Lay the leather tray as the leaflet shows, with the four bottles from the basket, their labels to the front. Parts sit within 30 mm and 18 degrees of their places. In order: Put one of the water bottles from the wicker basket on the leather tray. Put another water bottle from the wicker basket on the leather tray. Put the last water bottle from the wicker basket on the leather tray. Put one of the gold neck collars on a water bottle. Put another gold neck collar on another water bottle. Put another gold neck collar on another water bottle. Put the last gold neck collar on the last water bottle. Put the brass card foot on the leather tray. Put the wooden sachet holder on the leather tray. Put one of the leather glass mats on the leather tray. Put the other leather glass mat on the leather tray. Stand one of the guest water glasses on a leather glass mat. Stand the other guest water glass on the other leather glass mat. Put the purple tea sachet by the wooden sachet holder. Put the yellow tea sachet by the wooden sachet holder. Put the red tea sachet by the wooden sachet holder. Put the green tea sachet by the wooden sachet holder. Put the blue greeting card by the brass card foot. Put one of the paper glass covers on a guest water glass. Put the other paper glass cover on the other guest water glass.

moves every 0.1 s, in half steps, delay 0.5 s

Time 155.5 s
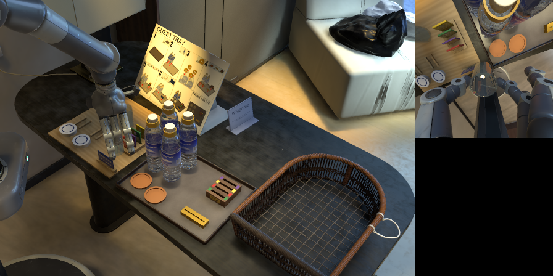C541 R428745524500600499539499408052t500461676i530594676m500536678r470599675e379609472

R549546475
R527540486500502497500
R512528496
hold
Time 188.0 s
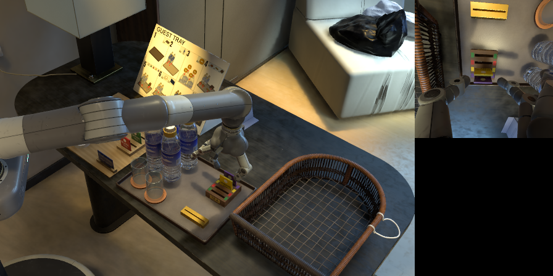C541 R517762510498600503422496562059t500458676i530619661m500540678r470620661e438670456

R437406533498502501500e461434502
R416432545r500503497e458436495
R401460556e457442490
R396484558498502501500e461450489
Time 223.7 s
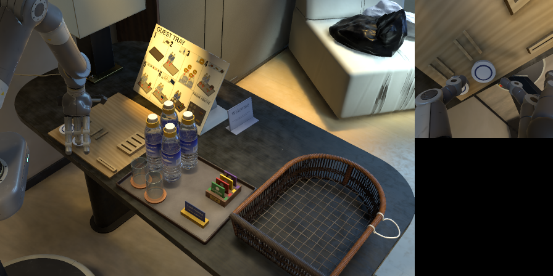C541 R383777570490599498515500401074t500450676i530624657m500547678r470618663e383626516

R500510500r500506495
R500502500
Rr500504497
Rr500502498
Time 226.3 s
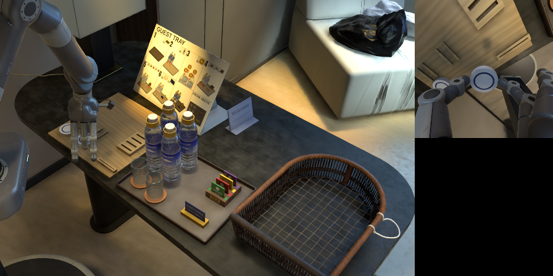C541 R395769552490599499515500401060t500458676i530613666m500541678r470615665e384619503

R597474433
R602476439
R604478445
R605478449
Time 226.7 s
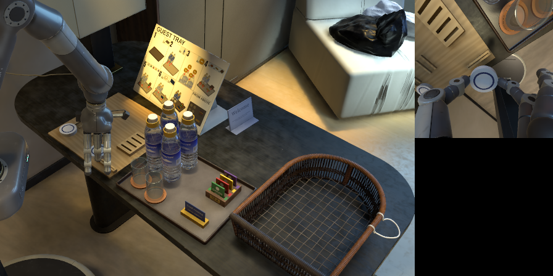C541 R413763529490599498516500401060t500458676i530613666m500540678r470615665e386613485

R597482453
R584488461
R564496471
R544504481
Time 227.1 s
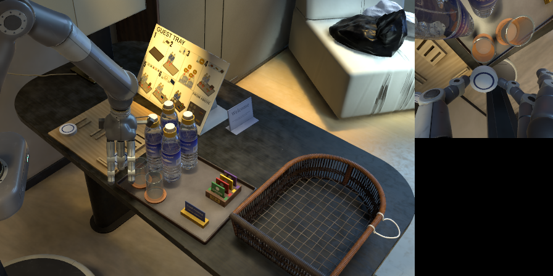C541 R435757515490599498516500401060t500458676i530613666m500540678r470615665e390614478

R526506488
R511504494
hold
hold
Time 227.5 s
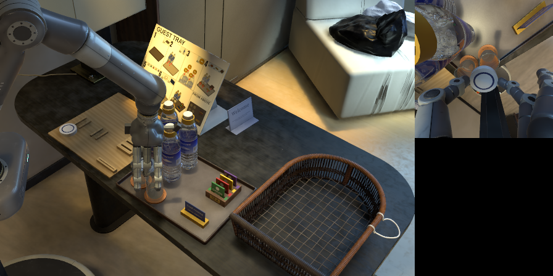C541 R454754506489599498515500401060t500458676i530613666m500540678r470615665e398618474

hold
R500512503
R498524504501500502500
R498528504
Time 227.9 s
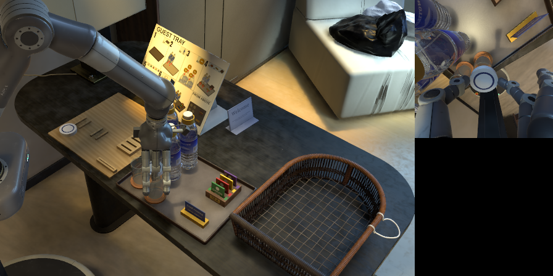C541 R458755505490599498515499401060t500458676i530613666m500540678r470615665e400619474

R500526500e518512497
R500518500
R500514500
R498514501
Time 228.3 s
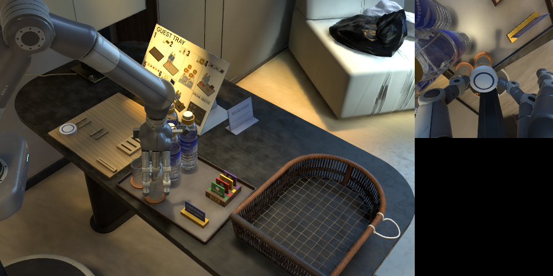C541 R457757505490599498515499401060t500458676i530613666m500540678r470615665e400620474

R500516500
R500514500
R500514500
hold
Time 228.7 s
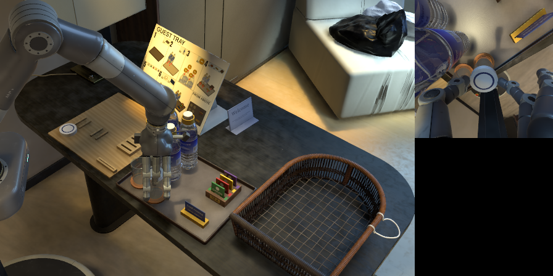C541 R458762505489599498516500401060t500458676i530613666m500540678r470615665e404622474

R500502500
hold
hold
R500502500t500501500m500498500
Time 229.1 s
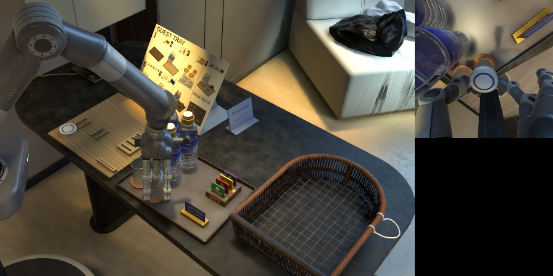C541 R457766506489599498515500401060t500458676i530613666m500540678r470615665e406624475

Rt500499500m500499500
Rt500498500m500502500
R500498500t500497500m500503500
R500496500t500496500m500504500
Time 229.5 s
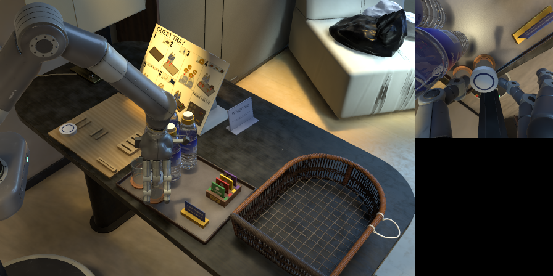C541 R457766506489599498515500401060t500458676i530613666m500540678r470615665e406624475

R500492500t500494500i500503498m500506500r500503498
R497474500500498500500i500507495r500506495
R489456499500494500500i500509494m500503500r500507494
R453452498500474500500i500507494r500505496
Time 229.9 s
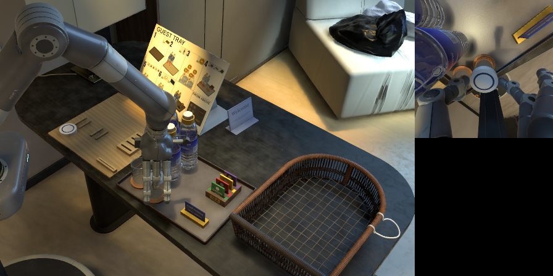C541 R457766506489599498515500401063t500456676i530613666m500542678r470615665e406624475

R414460500500452500500i500504496
R390480501500438500500i500503497r500505496
R378502503498430501500i500503497r500503497
R378514516498422501500i500503497
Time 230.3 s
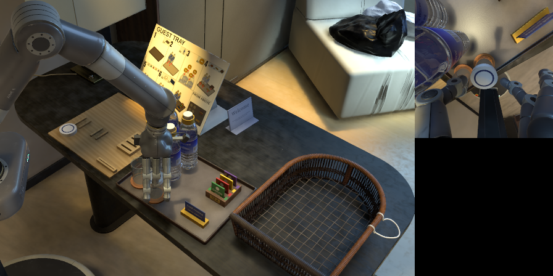C541 R457761505490599498517500402073t500451676i530620661m500547678r470618663e403621474

R382518533500418503500i500503497r500502498
R392520553500414503500i500503497e478492517
R402520570500412500500i500506494r500504496e492500526
R413520584500412500500e502508539
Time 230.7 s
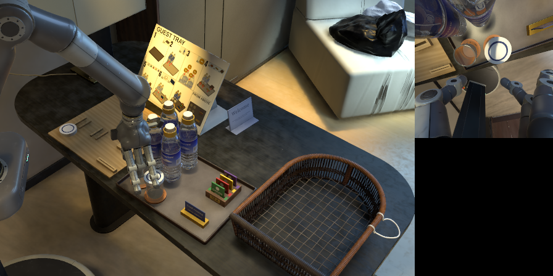C541 R437756506492599494553500415074t500451676i530620661m500547678r470624658e391614473

R419520595501412502500
R428520601500414503500r500504496
R435520603500416503500
R438520606501416502500
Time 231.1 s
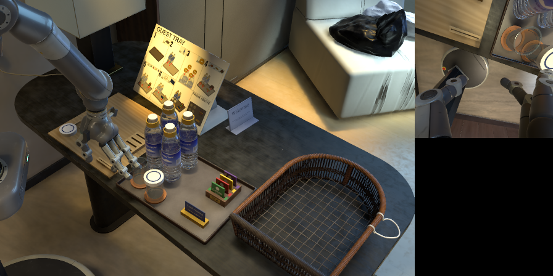C541 R413760514497599490593499464074t500451676i530618663m500547678r470622659e381610476

R439518608503416500500
R438518606503416500500
R438520606501416502500
R441520604501418502500
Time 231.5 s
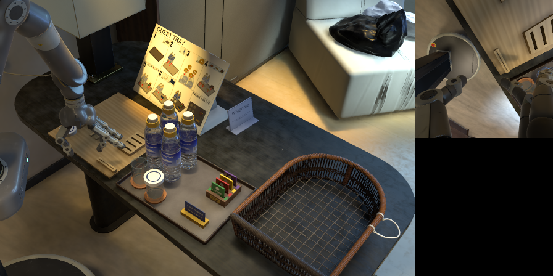C541 R396764535504599489595500531074t500451676i530619662m500547678r470622660e383613487

R443520600503420500500e511548567
R449520587503430500500
R458520573503442500500
R470520553503458500500
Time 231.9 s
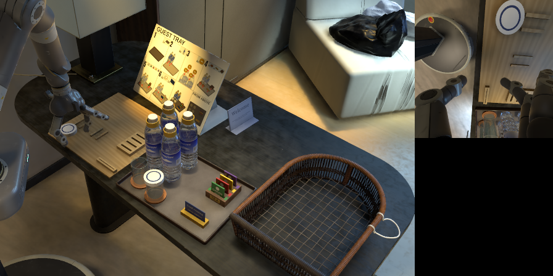C541 R382769559509599494556500583074t500451676i530619662m500547678r470622660e387620502

R482518532502474499500
R494510515502488499500
hold
R500500500501500502500
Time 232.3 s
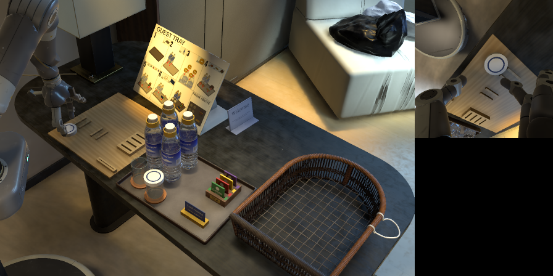C541 R369774582510599500497500600074t500451676i530619662m500547678r470622660e389633520

hold
hold
R503518500
R506538501500502500500
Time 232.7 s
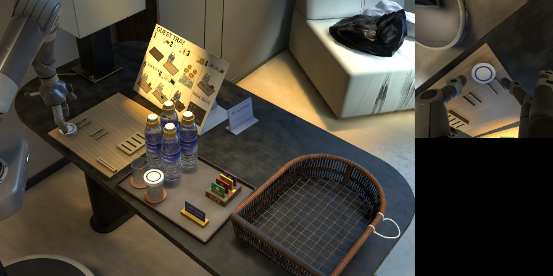C541 R367776587511599502484500599074t500451676i530619662m500547678r470622660e389636524

R504542502
R501534502
R500518497
hold
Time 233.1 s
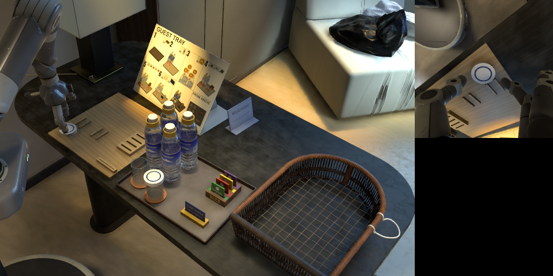C541 R367778587510599502484499599074t500451676i530619662m500547678r470622660e389637525

R500500500
hold
Rt500504500m500496500r500503497
Rt500505500m500495500
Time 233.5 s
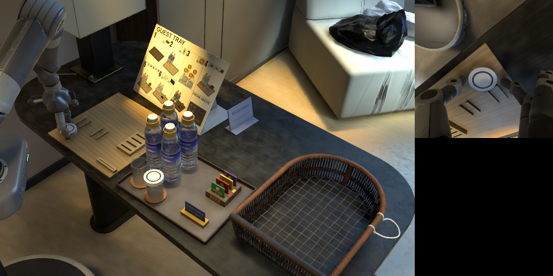C541 R367785587510599502485500599074t500451676i530619662m500547678r470622660e390641529

Rt500505500
Rt500505500m500495500
Rt500505500m500495500
Rt500505500m500495500
Rt500501500m500498500r500503497
Rt500502499i500503497m500496499r500501499
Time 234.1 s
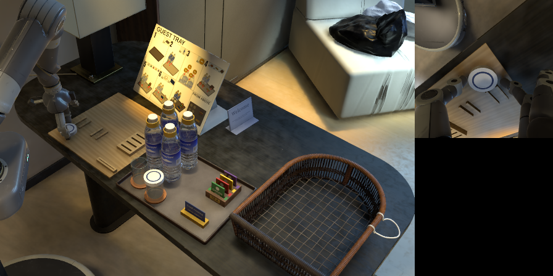C541 R367785587510599502485500599068t500453676i530619662m500544678r470621660e390641529

R502496499i500502499m500495499r500499500
R505482494500498500500i500501499r500499501
R515464486500494500500t500503500i500501499
R540458464500484500500i500499501r500502499
R566460444500474500500i500496503e534460426
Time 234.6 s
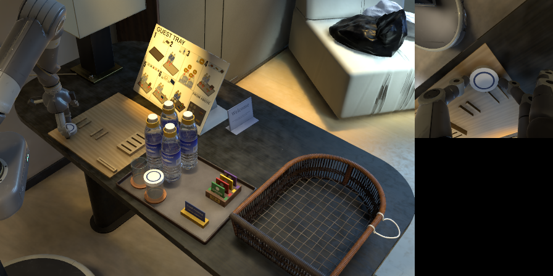C541 R367785587510599502485500599062t500457676i530618662m500542678r470620661e390641529

R582464432500470500500i500497502e540462414
R585466427500468500500i500499500r500498501
R587468426498466501500i500498501r500497502
R587468426497466500500i500497502r500496503
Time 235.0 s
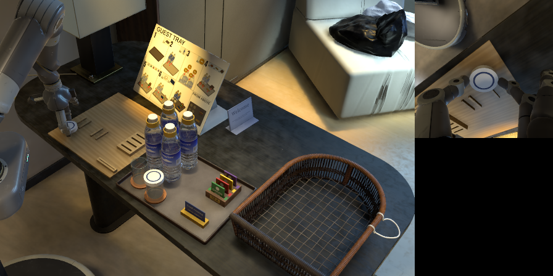C541 R370780585510599503481499598061t500457675i530619662m500541678r470618663e390638525

R587470426499468498500
R584472428500468500500
R582472429498468501500
R585472430497468500500
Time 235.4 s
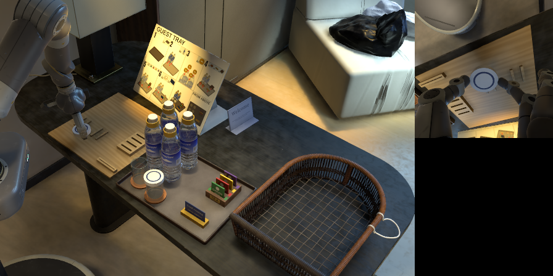C541 R390771568509599506455499589060t500457676i530616664m500541678r470616664e399627502

R584472428499468498500e512496407
R584472428500468500500
R584472428500468500500
R583474431499468498500
